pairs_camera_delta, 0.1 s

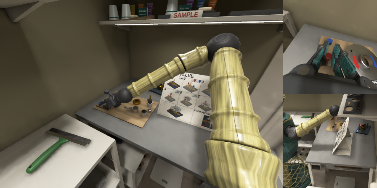R -250 65 751, -70 25 67, 53 -44 72, 19. Base. Head -30 31. Camera 495, 0 -86 -52

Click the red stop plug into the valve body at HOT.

position x=+0 y=-2 z=-2 rotation rx=+0.1 ry=+0.0 rz=+0.0 grip=-18 | base forward=+0 left=+0 turn_left=+0.0
